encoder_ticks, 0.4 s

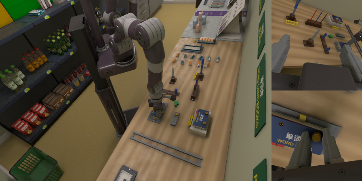R joints 68 44 27 118 -5 -8 127, 162 -431 45, 0 2 -100, -18 -98 -2, 24. L joints 26 14 52 129 -86 -73 5, 298 66 258, 41 -87 -29, -81 -49 33, 94. Torso joints 835. Base. Camera 39 -976 813, 3 71 -71, 96 -22 -17
2818,2546,2356,3388,1996,1958,3493,24,2341,2210,2638,3512,1068,1212,2103,94,835,0,0,2048

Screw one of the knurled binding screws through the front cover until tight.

2816,2512,2413,3353,2007,1968,2838,24,2341,2210,2638,3512,1068,1212,2103,94,835,0,0,2048
